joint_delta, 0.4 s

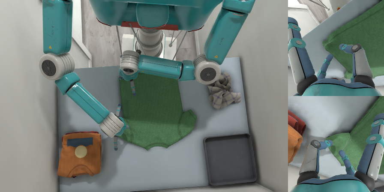R joints 55 20 -58 68 55 -85 -39, 508 -110 870, 3 0 -100, 0 100 0, 27, tips 0 -21 123, 96 0 109, 0 20 123, -96 0 108. L joints 50 1 -76 92 44 -91 27, 271 -84 864, 5 -9 -99, -38 92 -11, 28, tips 0 21 123, 96 0 108, 0 -21 123, -92 0 112. Torso joints 553. Base. Camera 499 6 1932, -13 -1 -99, -7 100 0

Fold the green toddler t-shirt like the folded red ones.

R511474484422517526383501t500500500i500500500m500500500r499500500 L535428476367547519368501t500500500i500500500m500500500r497500497
